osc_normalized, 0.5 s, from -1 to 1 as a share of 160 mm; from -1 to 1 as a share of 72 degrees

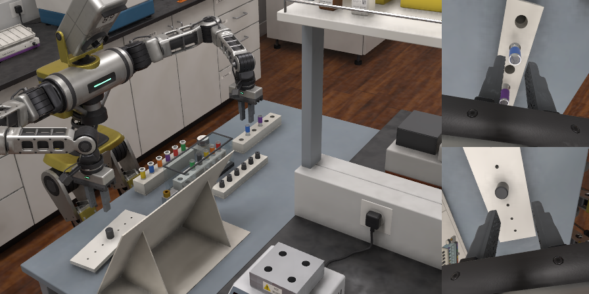R 385 -306 126, 0 0 -100, -99 -15 0, 40. L 426 350 109, 0 0 -100, -100 0 0, 26. Base. Camera 1506 -1112 1071, -55 66 -51, 79 60 -7

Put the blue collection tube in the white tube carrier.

[0.000, 0.000, 0.000, 0.000, 0.000, 0.000, 0.28, -0.003, 0.003, -0.070, 0.000, 0.000, 0.000, 0.53, 0.000, 0.000, 0.000]
